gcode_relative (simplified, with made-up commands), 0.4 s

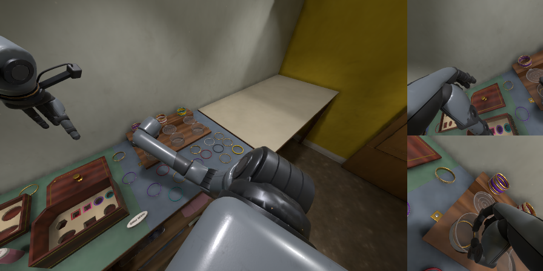R 612 -307 55, -17 -1 -99, 95 -25 -16, 4, tips 17 32 107, 25 61 109, 6 44 75, -13 40 67. L 592 -79 383, 0 0 -100, -100 0 0, 96, tips 17 13 122, 29 -106 123, 6 -107 125, -18 -107 121. Base. Head -54 43. Camera 99 -67 630, 43 -59 -68, -81 -59 0

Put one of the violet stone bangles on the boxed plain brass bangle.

T1 G91 G1 X0.2 Y0.1 Z3.2
